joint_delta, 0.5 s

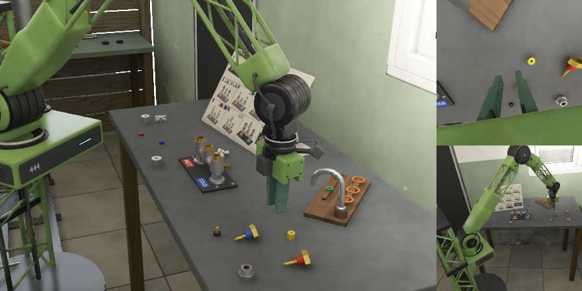R joints 4 42 100 0 39 -57, 873 -57 46, -1 0 -100, 80 -60 -1, 25. Torso joints 563. Base. Camera 1212 -977 616, -42 81 -40, 89 46 0

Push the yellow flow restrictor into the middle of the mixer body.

R514532436499528534500 B500500500
